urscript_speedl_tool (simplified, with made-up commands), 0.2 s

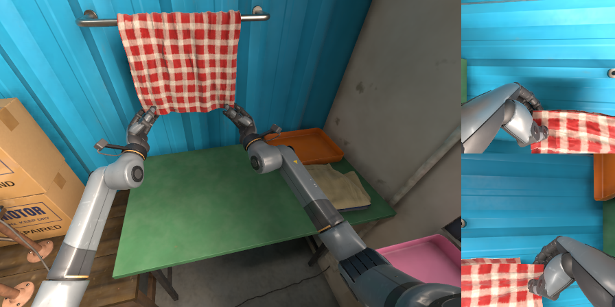R -3 324 593, -73 -52 44, 26 39 88, 21, tips 17 26 124, 25 63 124, 6 63 124, -14 66 121. L -255 311 549, 48 -52 70, 61 -38 -70, 25, tips 17 -25 124, 25 -68 124, 6 -66 125, -14 -66 121. Base. Head -12 42. Camera 599, 0 67 74, 100 0 0

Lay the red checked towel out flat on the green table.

right: speedl(in_tool([0.000, 0.000, 0.000, 0.00, 0.00, 0.00]), a=5)
right: rq_move(218)
right: set_thumb([0.000, 0.011, 0.000])
right: set_index([0.001, -0.008, 0.001])
right: set_middle([0.000, -0.011, 0.001])
right: set_ring([0.001, -0.015, 0.000])
left: speedl(in_tool([0.000, 0.000, 0.000, 0.00, 0.00, 0.00]), a=5)
left: rq_move(209)
left: set_thumb([0.000, -0.010, 0.000])
left: set_index([-0.001, 0.012, 0.000])
left: set_middle([0.000, 0.015, 0.000])
left: set_ring([0.001, 0.015, 0.000])
set_base([0.000, 0.000, 0.00])
set_head([0.00, 0.00])
